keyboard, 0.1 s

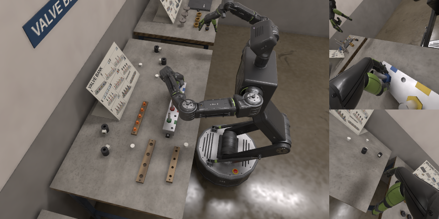R 303 993 1476, 1 100 0, -97 1 24, 96, tips 15 -12 123, 23 106 124, 6 106 125, -10 40 66, -21 39 60. L 80 1146 1062, -2 100 1, -65 -1 -76, 20, tips 15 -30 124, 25 -66 126, 6 -64 125, -10 -43 56, -22 -42 51. Base. Camera 1212, 0 80 61, 100 1 0

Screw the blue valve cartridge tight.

L> e12 x15
